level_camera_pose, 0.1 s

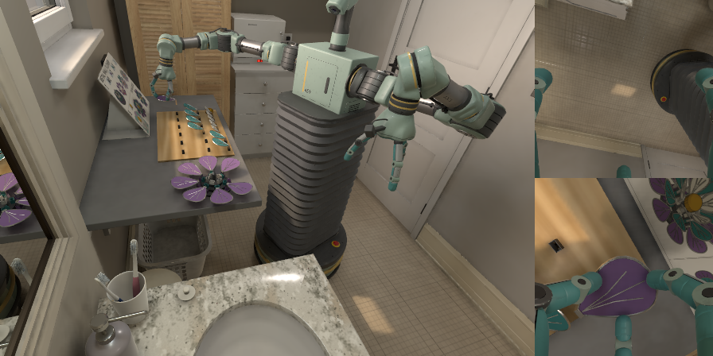R -470 532 1394, -17 98 -5, -73 -9 68, 52, tips 0 -33 146, 30 16 146, -31 17 146. L 320 368 609, 0 100 0, -89 0 46, 142, tips 0 82 147, 71 -41 147, -71 -41 147. Base. Camera 645, 5 58 81, 100 -9 0
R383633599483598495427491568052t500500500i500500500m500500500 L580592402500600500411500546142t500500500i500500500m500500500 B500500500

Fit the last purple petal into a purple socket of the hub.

R390624587486599496439495579037t500509497i486492495m514492496
